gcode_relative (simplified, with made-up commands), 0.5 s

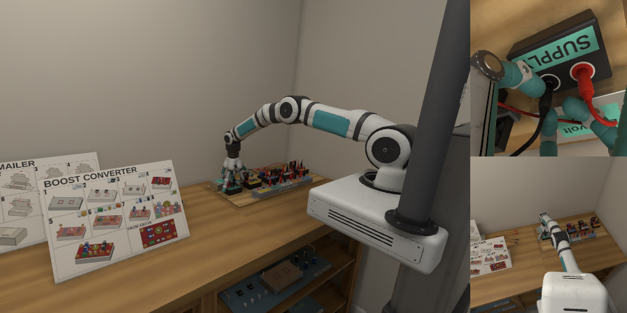R 799 -35 59, 8 -13 -99, 98 18 5, 24, tips 0 -19 133, 111 -36 131, 12 18 134, -11 16 133, -108 -35 134. Base. Camera -198 746 570, 76 -59 -28, -61 -79 4

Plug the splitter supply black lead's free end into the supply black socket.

G91 G1 X-0.1 Y-1.0 Z14.1 A0.0 B0.0 C0.0 S20.6
M100 (middle) -1.8 -3.1 -1.4
M100 (little) -2.6 -1.0 -2.7
